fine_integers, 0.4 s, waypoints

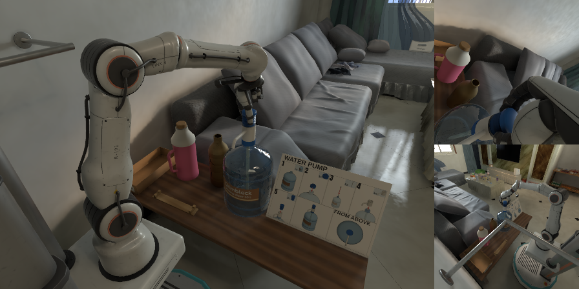R 649 -125 947, 9 -15 -98, 82 57 -1, 41, tips 22 33 176, 34 94 178, 9 96 178, -15 61 79, -31 60 72. Camera -211 -470 1415, 73 42 -54, 47 -88 -5
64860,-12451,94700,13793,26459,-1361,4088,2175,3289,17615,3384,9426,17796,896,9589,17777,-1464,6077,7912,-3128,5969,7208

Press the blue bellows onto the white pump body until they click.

64761,-12449,93268,13799,26472,-1364,2600,2642,7552,16143,3058,7201,17084,822,7565,17041,-1419,6053,7942,-3021,5895,7265
